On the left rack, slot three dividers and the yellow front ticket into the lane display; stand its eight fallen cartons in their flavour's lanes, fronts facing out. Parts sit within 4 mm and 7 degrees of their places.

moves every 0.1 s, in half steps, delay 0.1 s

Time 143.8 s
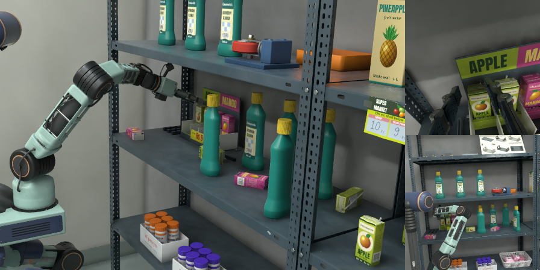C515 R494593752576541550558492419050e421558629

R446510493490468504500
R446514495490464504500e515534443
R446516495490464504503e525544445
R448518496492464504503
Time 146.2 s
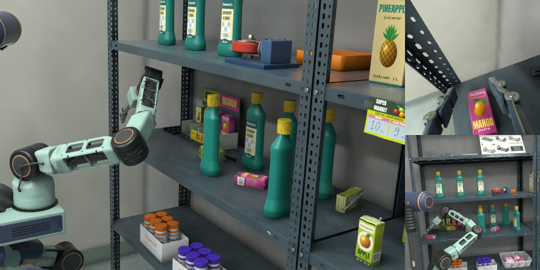C515 R435611746467568565589500546066e452605623

R500498500
hold
hold
R502506500496500498500
R504514502492502496500
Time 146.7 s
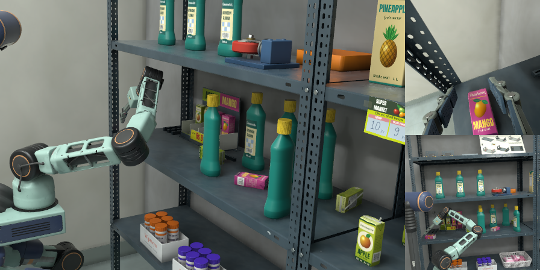C515 R436611746467568565589500546066e452605623

R504522504486502493500
R502530502482502491500
R502536502482502491500
R502538502484502493500
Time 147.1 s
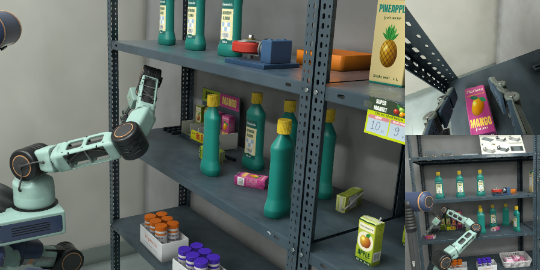C515 R436617747471576558590500545066e451599626

R500534500488502493500
R500524500492500496500e502498508
R500512500
hold
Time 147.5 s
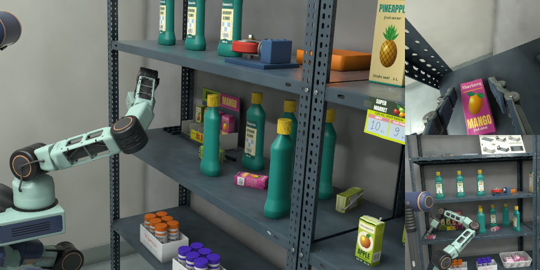C515 R436623747475581552590500544066e451598628

hold
R500500500500500500477
hold
hold
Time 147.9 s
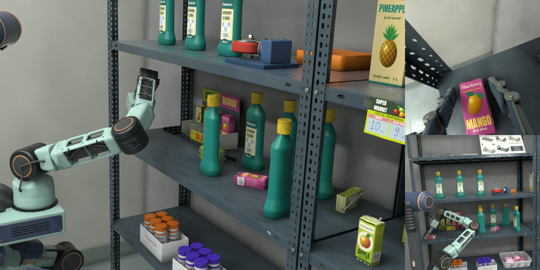C515 R436623747475581552590500544058e451598628

hold
hold
hold
R502490496
R505480488500498500500
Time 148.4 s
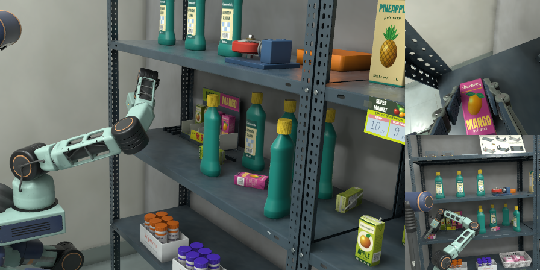C515 R436623747475582552590500544045e451598628

R509476470502492500500
R514480453502486500500
R521486431502480502500e501532470
R526492415500474502500e502540466
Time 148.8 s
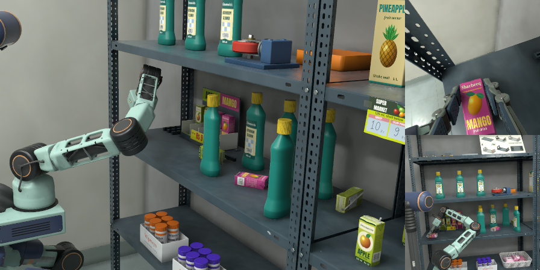C515 R439619739471581551586499551045e451601623

R530498405500472500500e500538466
R528500407498472498500e496528466
R526508415498476498500e486502463
R519514431496480500500e484494467
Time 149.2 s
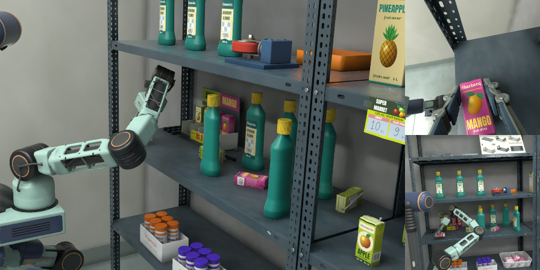C515 R446618718460581544573499568045e449606614

R514516451496484500500e489496479
R509516472498490498500e493496486
R505514486e491488488
R500512496e492488492
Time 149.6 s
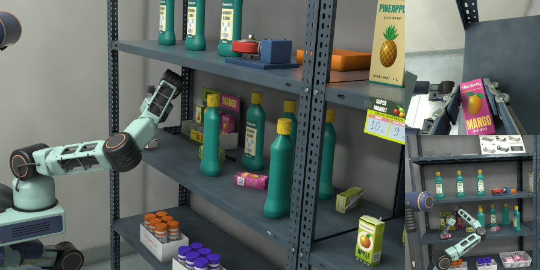C515 R448621710458581540568499574045e447605610

R500508500e496492498
hold
hold
R500500500
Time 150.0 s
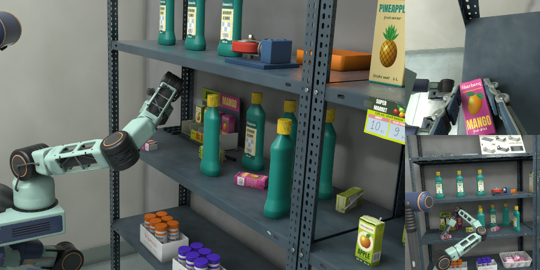C515 R448623710458582539568500574045e446605609

R500500500500500500521
hold
hold
hold
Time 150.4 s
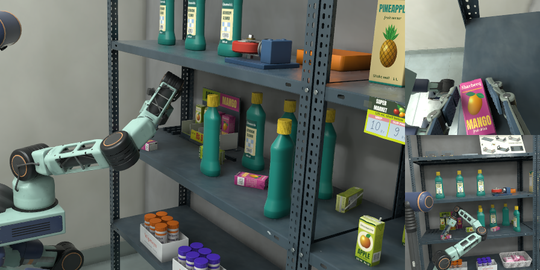C515 R448623710458582539568500574066e446605609

R500498500
R500484498504500500500
R500468496510502500500
R496460494516504499500
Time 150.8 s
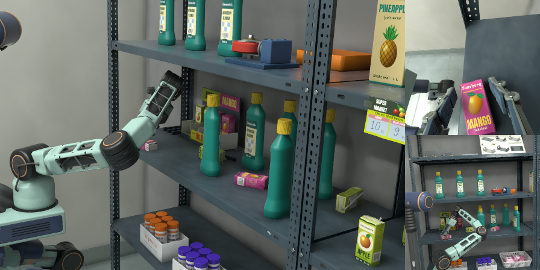C515 R448618710458580544568496573066e445604608

R492464492520506495500
R488478489521510487500
R484492489517514479500
R484500491507514472500
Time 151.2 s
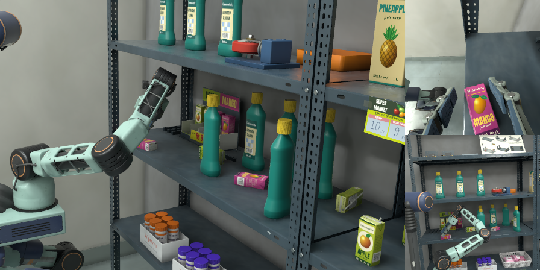C515 R446615708469577556572481567066e439606598

R488504493497514470500
R492504498489512469500e473458487
R496500500481510471500
R500498500477508473500
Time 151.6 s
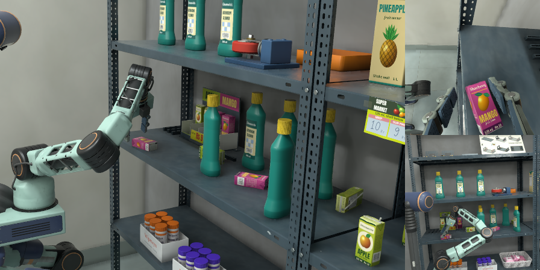C515 R444615707495586550572468562066e433597594

R502496500475506475500
R504494502473506477500
R504494504471506477500
R504492504471506477500
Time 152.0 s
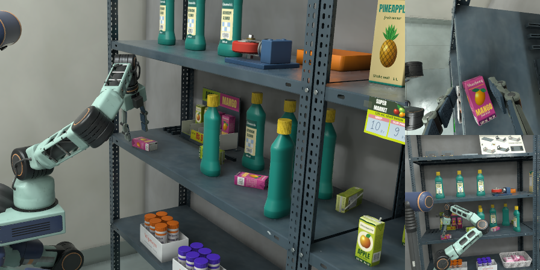C515 R445614707514594531568468566066e428580601

R506492504471506477500
R506492504471506477500
R506494504473506477500
R504494504471506479500
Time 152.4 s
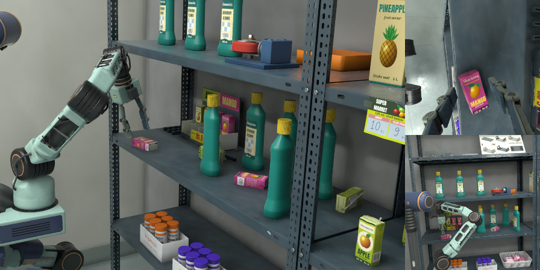C515 R446613708529595513566470569066e422566613

R506492504471506479500
R506492504471506479500
R504492502473508479500
R504494502475506481500
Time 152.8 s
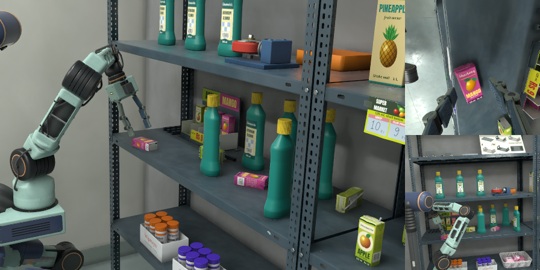C515 R447611709544589491566475571066e415554627

R504494502479504483500
R504494502485504487500
R502496502490504492500
hold
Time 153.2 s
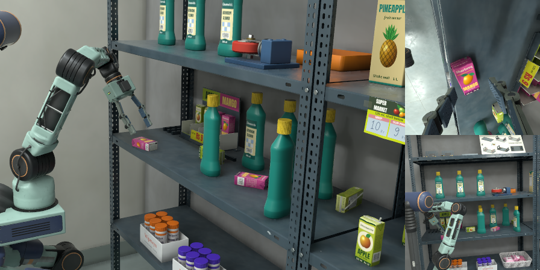C515 R448610709552582478566477572066e408548636

hold
hold
R500510500496498504500e510504506
R500524500492500508500
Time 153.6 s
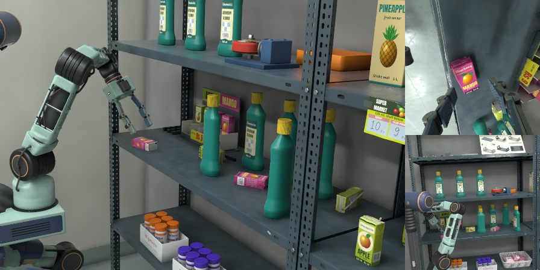C515 R448611709552583477565479573066e409549637

R502538500489500514500
R504544500487500517500
R506544502489502520500
R506536502491502518500
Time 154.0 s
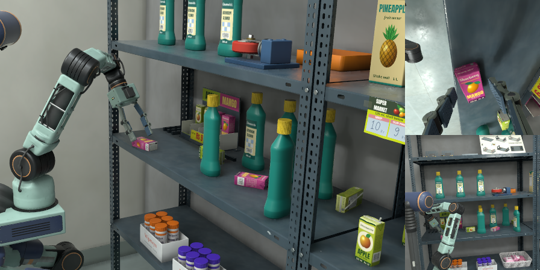C515 R449620710540586469568495573066e413550643

R504526500495502514500
R502514500498502510500
R500506500
R500502500
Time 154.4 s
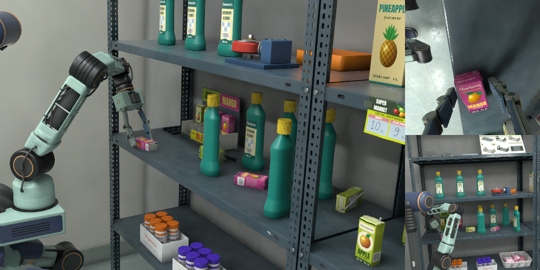C515 R449623710534588466569501572066e417552646

hold
R500500500500500500477
hold
hold
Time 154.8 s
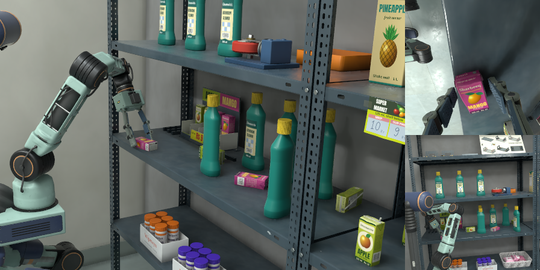C515 R449623709534588466569501572053e417552646

hold
hold
hold
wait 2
R498492498502498498500
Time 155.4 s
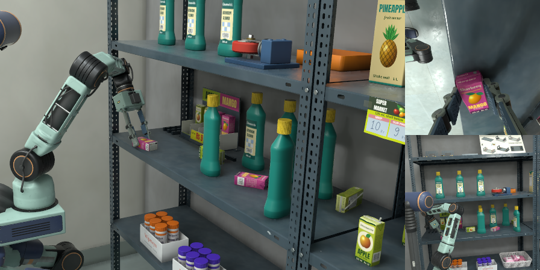C515 R449623709534588466569501572045e417552646

R498484496502498494500
R496480494507500488500
R494482492515500485500
R501478488523502483500
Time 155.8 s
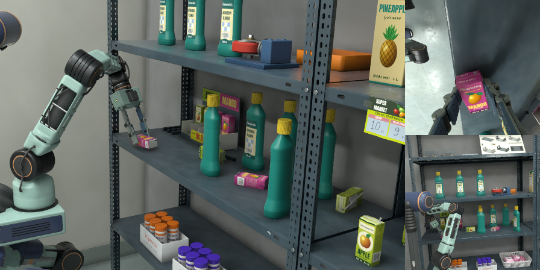C515 R448620708541587472568491573045e412550640

R509476488529506485500
R516480493530512491500
R520482495532514496500
R524484497534514498500
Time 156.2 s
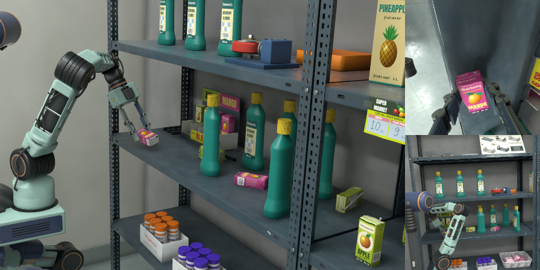C515 R452615706546588491572468561045e411552626

R524484497534514500500
R526486499534514500500
R526488499532514502500
R526488497532514504500e512534451
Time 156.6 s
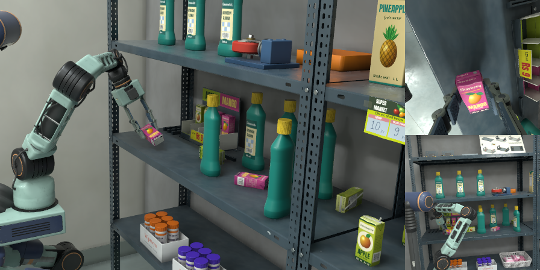C515 R457613706546589507578456546045e413558614

R528488499534516504500e512536451
R528490497534516504500
R526488499534514504500
R526490499532514506500
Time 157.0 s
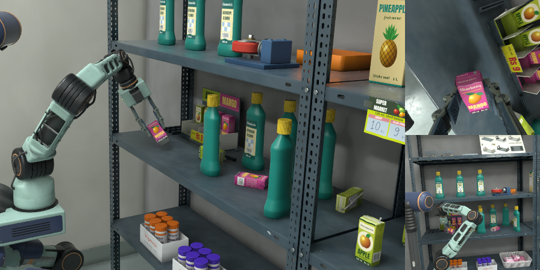C515 R463610706545586526584450521045e415566603

R526490499532516506500
R528490499532516507500
R526492499534514508500
R528494497534514508500
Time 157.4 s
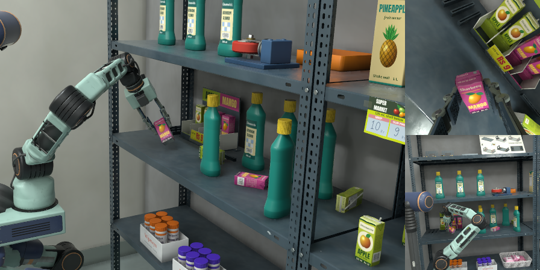C515 R469608706543580542588452499045e415573595

R526494497532514509500
R526496499531514511500
R526496499533514512500
R526496497532514509500
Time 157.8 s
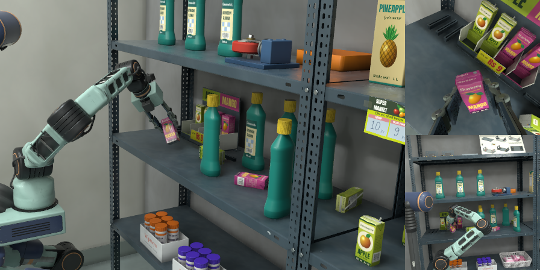C515 R475607706542571556590463479045e415581588

R526498497531512511500
R526500499531512511500
R528500497531512511500e507550474
R526502499531510513500e509554476
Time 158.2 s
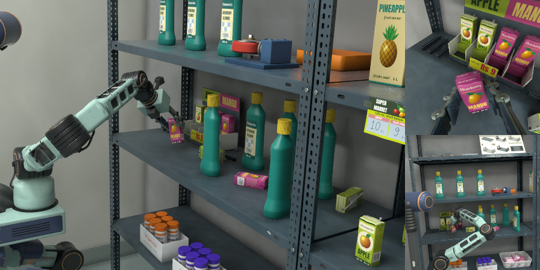C515 R481607706542560568591479463045e416591582

R526508499531510515500
R522512499529510513500
R520516499526508511500
R516516499518506507500
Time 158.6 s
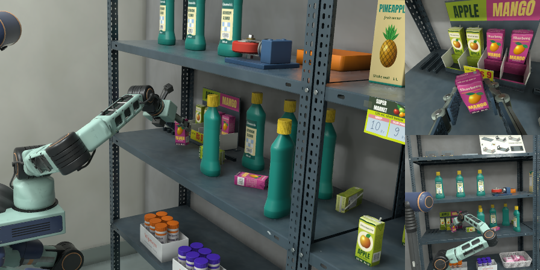C515 R485610706541551576589495456045e417601578

R510516498510504504500
R504516498506502502500
R502514500
R500508500500500500500
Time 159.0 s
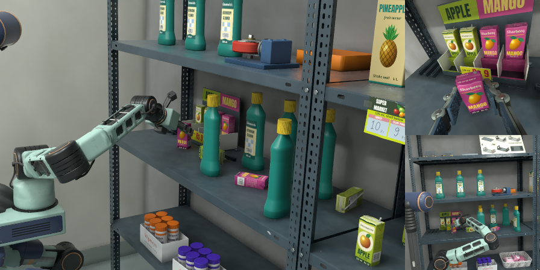C515 R487613706541547578589499454045e416604577

hold
hold
R500500500500500500500
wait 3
R500500500500500500521
hold
hold
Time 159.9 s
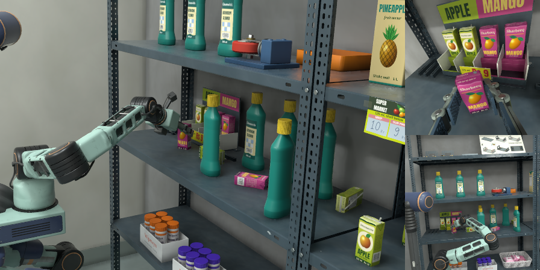C515 R487613706541547578589499454053e416604577

hold
R500496500
R498484498
R496474498498500500500
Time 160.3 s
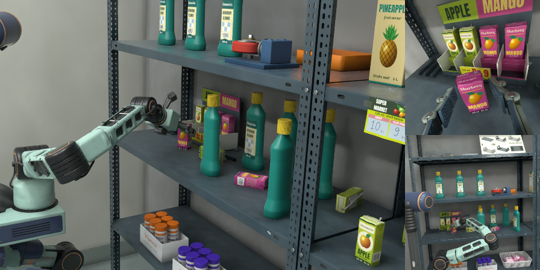C515 R487613706541547578589499454066e416604577

R498472496
R498480498
R500490500
hold
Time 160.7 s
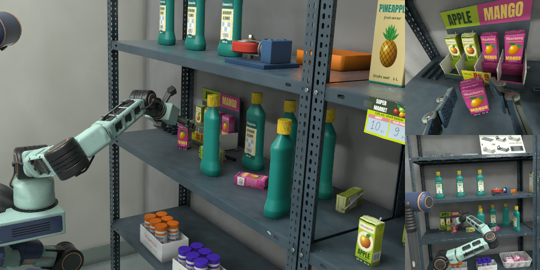C515 R487608705541548577589499454066e416601577

R500500500
hold
R500500500500500500477
hold
R500500500
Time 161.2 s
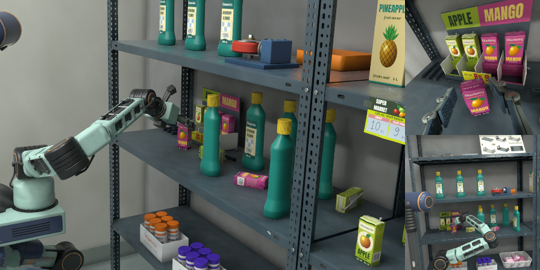C515 R487607705541548577589499454059e416601578

hold
hold
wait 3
R502490500
R504476502502502500500
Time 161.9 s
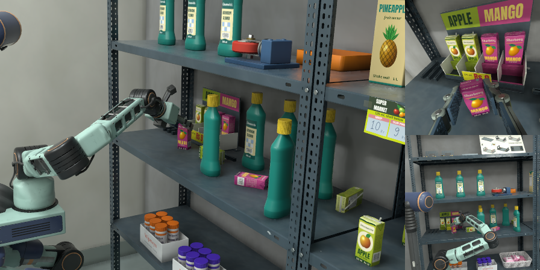C515 R487607705541548577589499453045e416601578

R510460508504510500500
R517452513504518498500
R523446519504524496500e483422529
R529444523504528494500e476410539
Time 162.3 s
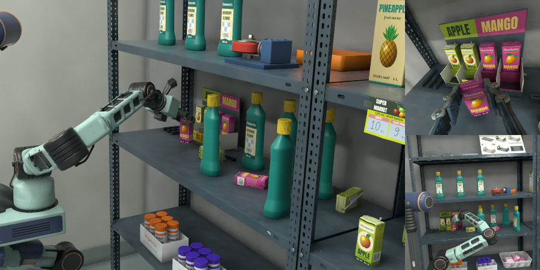C515 R490599707549546574584499445045e414589582

R533448528504532494500
R537458528504532496500
R539478528502530498500
R539498530500528500500
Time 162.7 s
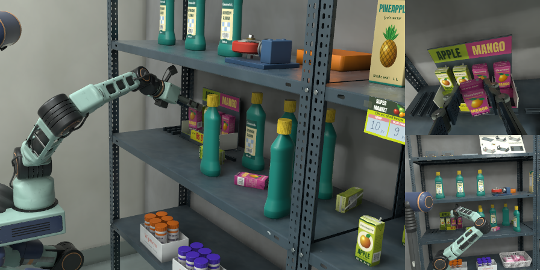C515 R497589713566543562569499428045e408568595

R535518526500524504500
R529530521498520506500
R521530515496514506500
R514522509496508504500
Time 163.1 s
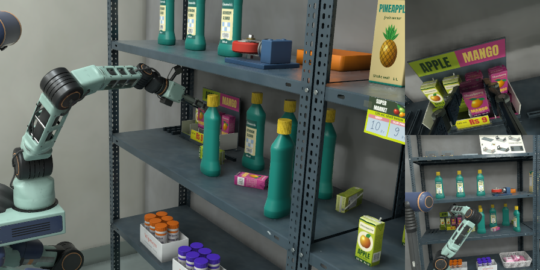C515 R504594719574546549555499417045e407558609

R508512500
R502504500500502502500
hold
hold
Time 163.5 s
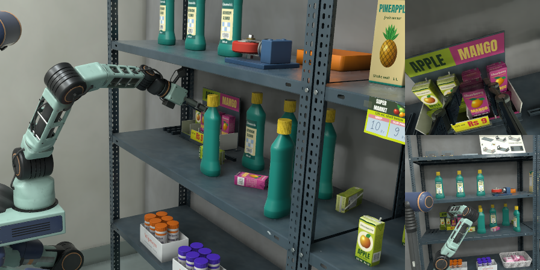C515 R506596719574548547553500416045e408557611

R504510502500498498500
R510520504
R508530502
R502532502
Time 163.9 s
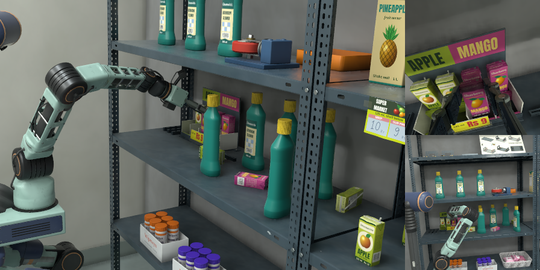C515 R507599720574547548554499416045e409557612

R498530500
R498526500
R500522500
R500516500
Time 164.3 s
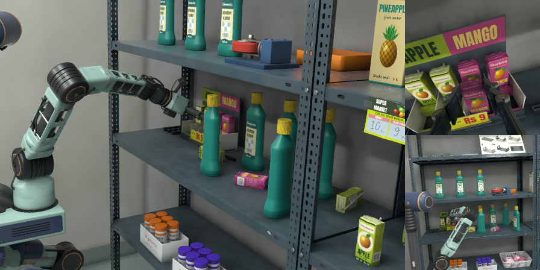C515 R507605720574547547554499416045e410557612

hold
R500504498500500500510
hold
hold
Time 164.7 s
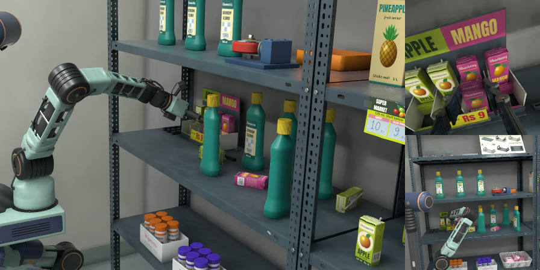C515 R507607720574547548554499416048e410557612

hold
hold
hold
R498482500
R496466498
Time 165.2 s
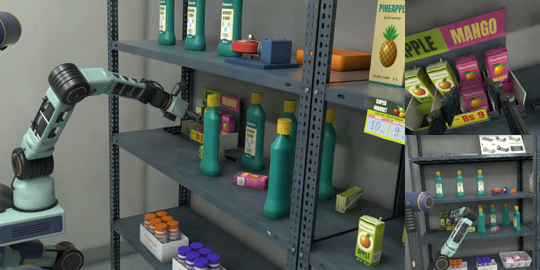C515 R507607720574547548554499416055e410557612

R490464494
R487470485e487502483
R477478469500500502500e480508465
R470490449e468514448
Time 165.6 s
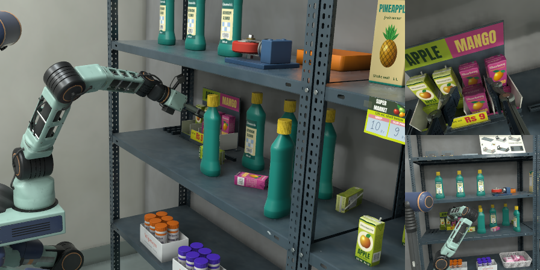C515 R504599718574547548554499416055e406557608

R465500426498500504500e459526432
R462506408498500504510e454540418
R463510398498500504500e452550412
R463514396498500506528e452558414
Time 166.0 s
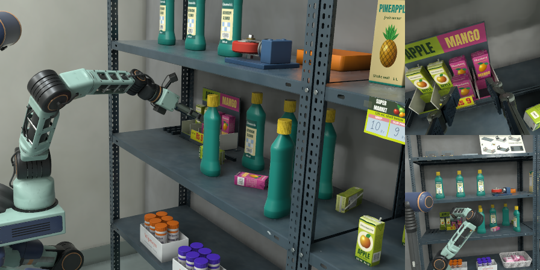C515 R497600701573550547554500416061e396565591

R465518398496500506500e452564422
R465518398496500506534
R465518398496500506500
R465516400496500506519
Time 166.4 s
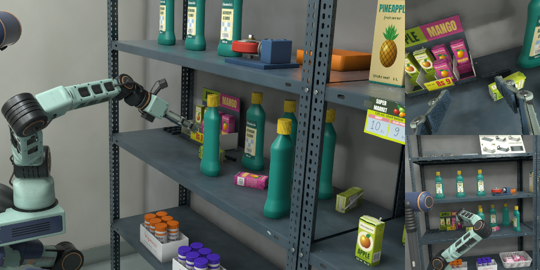C515 R488603676571554546554500416106e384580575

R470516410496500506500
R474514425496500506500
R481512445
R488508463
